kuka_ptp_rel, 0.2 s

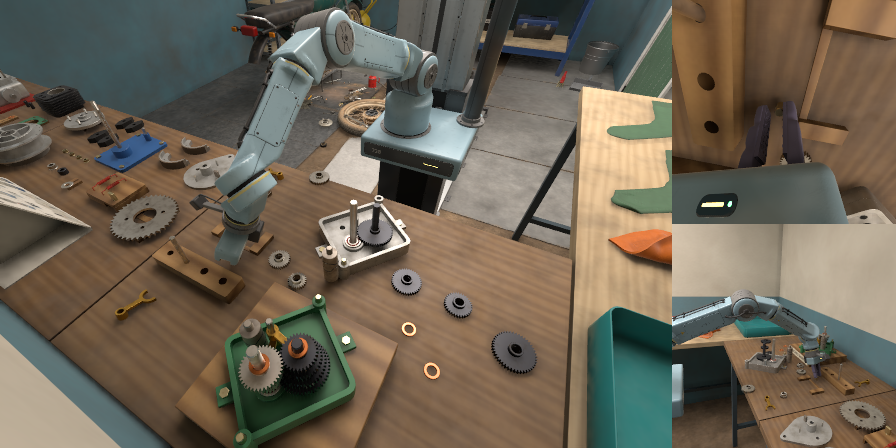R joints 14 61 18 63 -59 65 -112, 746 -130 28, 13 -32 -94, -93 -37 0, 16. Torso joints 523. Base. Camera 1006 273 538, -60 -35 -72, -48 88 -3

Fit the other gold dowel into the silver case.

PTP_REL {A1 -0.04, A2 0.35, A3 -0.06, A4 -0.15, A5 -0.02, A6 -0.21, A7 0.15}
